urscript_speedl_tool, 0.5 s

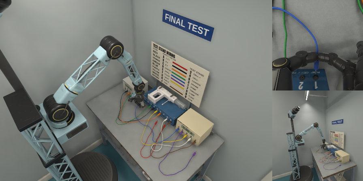R -30 1288 1143, -4 100 6, -64 -7 77, 0, tips 0 -12 158, 30 104 173, 0 8 160, -30 88 178. Camera 1326, -3 69 72, 100 4 0

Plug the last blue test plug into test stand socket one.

speedl(in_tool([-0.024, 0.001, 0.009, 0.01, -0.01, 0.00]), a=5)
rq_move(255)
set_thumb([0.000, 0.000, 0.000])
set_index([0.000, 0.000, 0.000])
set_middle([0.000, 0.000, 0.000])
set_ring([0.000, 0.000, 0.000])
